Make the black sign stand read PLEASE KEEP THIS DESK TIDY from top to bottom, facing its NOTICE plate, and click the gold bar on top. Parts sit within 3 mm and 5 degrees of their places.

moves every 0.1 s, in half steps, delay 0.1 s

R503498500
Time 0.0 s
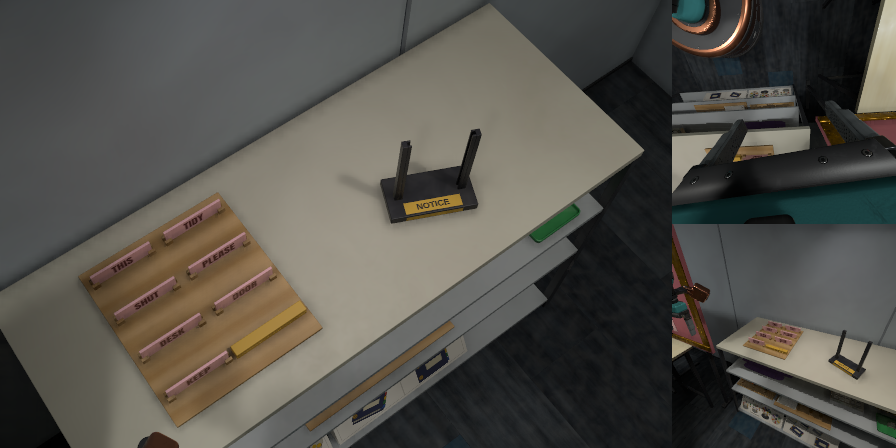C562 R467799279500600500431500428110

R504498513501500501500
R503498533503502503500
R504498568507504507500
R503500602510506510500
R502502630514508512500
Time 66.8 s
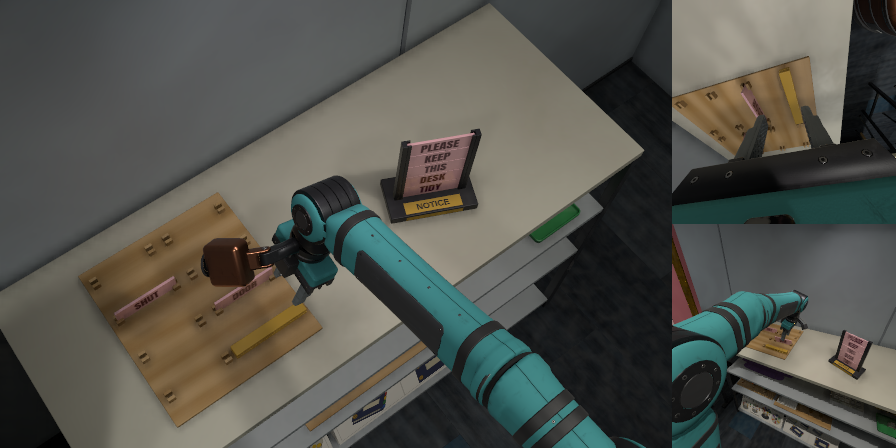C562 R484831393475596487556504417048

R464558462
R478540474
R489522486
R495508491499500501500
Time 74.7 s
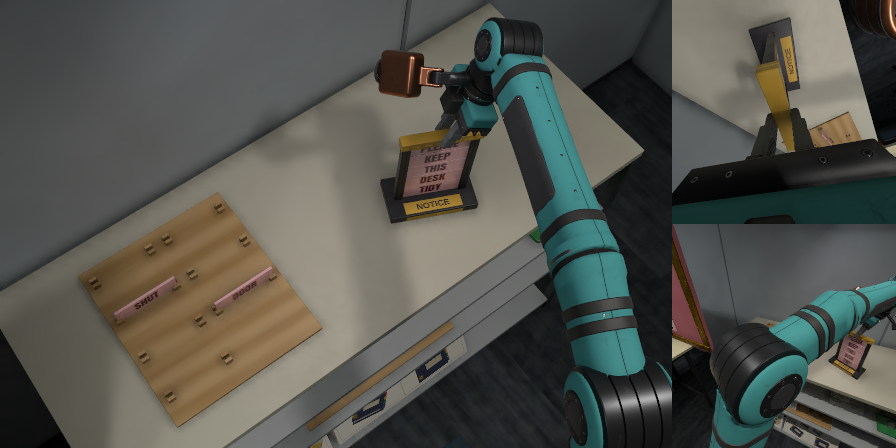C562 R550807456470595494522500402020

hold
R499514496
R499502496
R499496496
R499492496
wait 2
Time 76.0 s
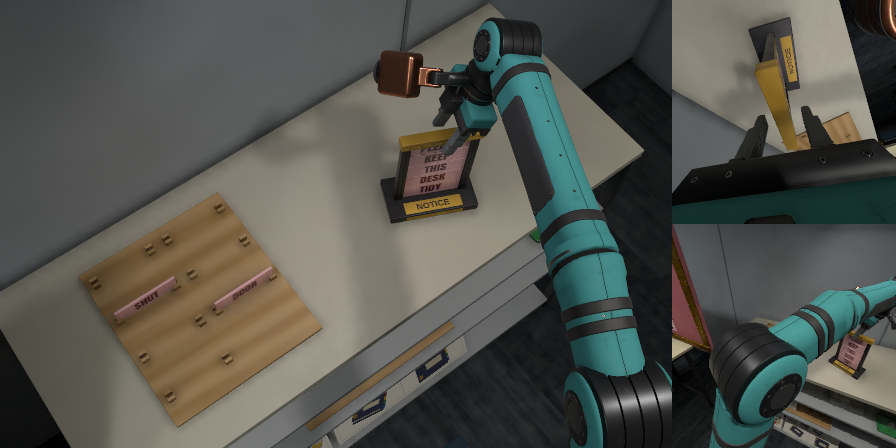C562 R549807456471595493522500403048

R501496499
R503480497
R502460496501502501500
R503444486503506500500
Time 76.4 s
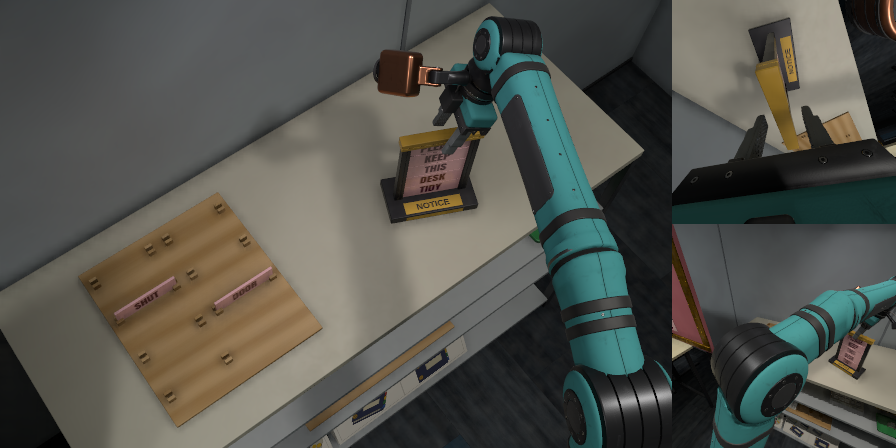C562 R550807456471595493522500403048

R505436470506512500500
R511442448509522497500
R515452428511532498500
R520464413513540496500
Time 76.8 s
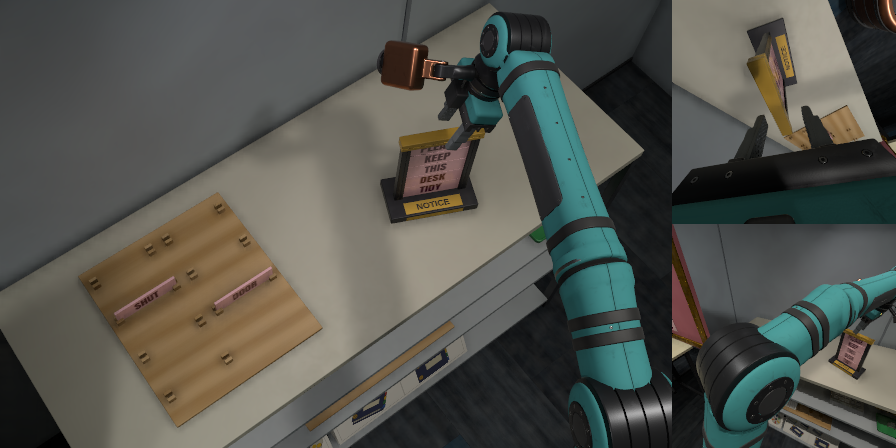C562 R551798452471596498515502401048

R523474404516544496500
R524480403516544496500
R524484406517542495500
R520484416516538496500
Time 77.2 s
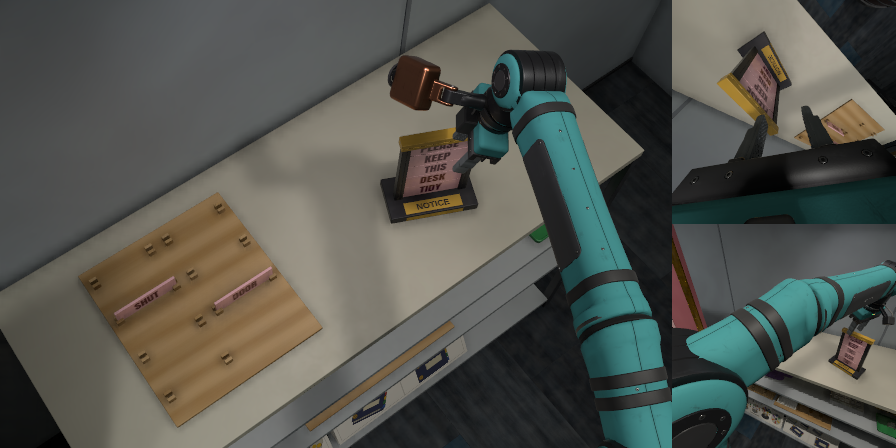C562 R554794438473596511493510401048

R518486428513532496500
R512490445509524497500
R508492462507516499500
R505494479504510499500
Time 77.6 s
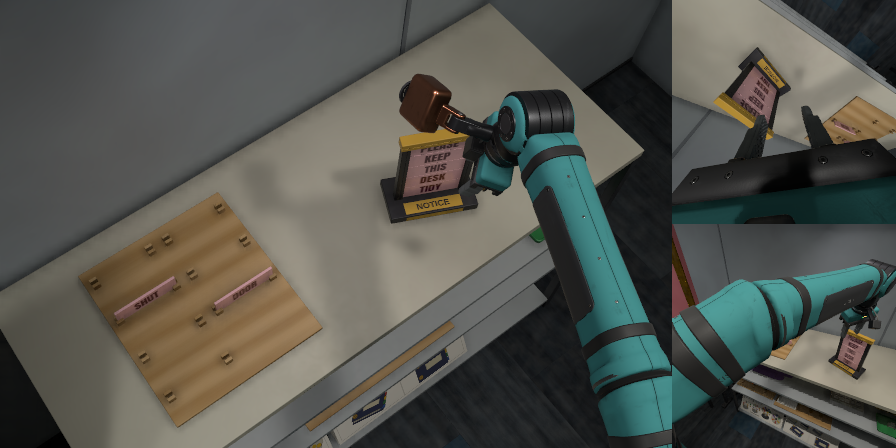C562 R557793428478595521477516404048

hold
R502496493
hold
hold
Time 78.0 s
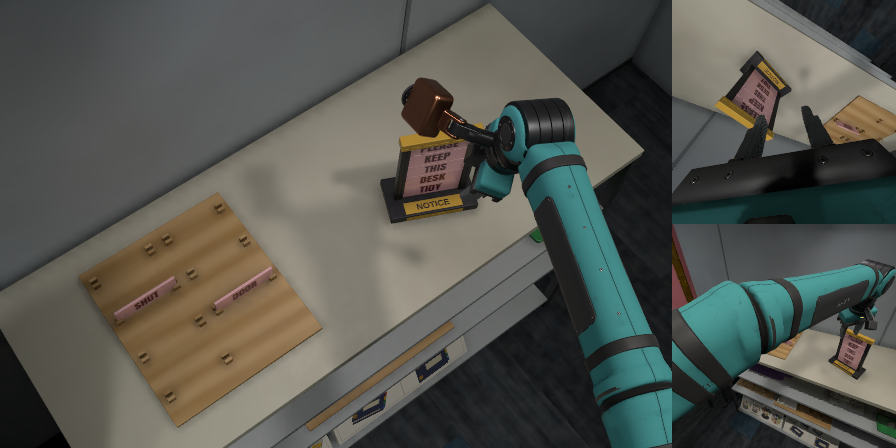C562 R557793427479595523474517405048

hold
hold
hold
hold
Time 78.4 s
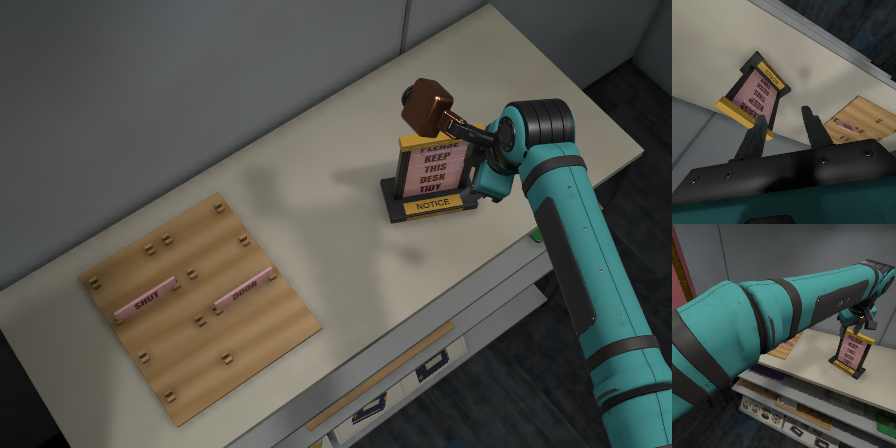C562 R557792426479595523474517405048

hold
hold
hold
hold
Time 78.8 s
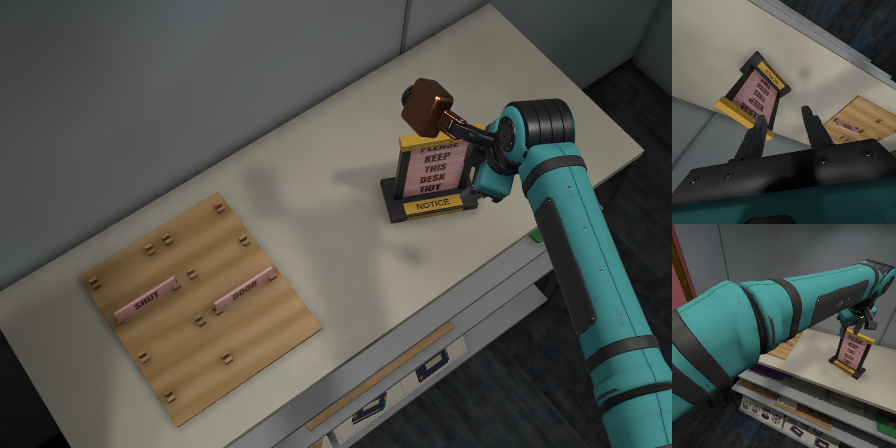C562 R557792426479595523474517405048

done
